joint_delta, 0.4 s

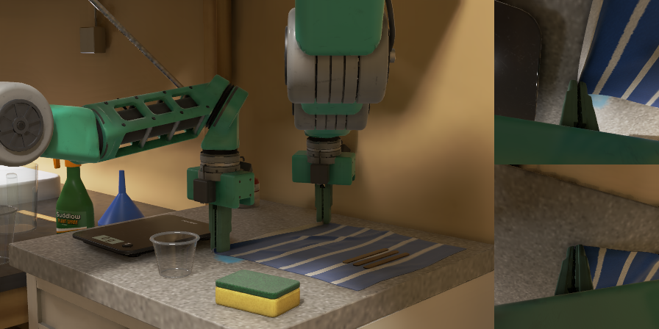R joints -7 36 24 31 147 103 161, 648 -161 -3, 9 -1 -100, -11 -99 0, 2. L joints -31 -18 75 39 140 118 139, 414 -15 -3, 0 0 -100, -53 -85 0, 2. Torso joints 498. Base. Camera -728 -292 324, 97 20 -15, 20 -98 0

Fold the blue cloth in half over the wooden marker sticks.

R530409607578469617464498 L474477560525458577481498 B500500500
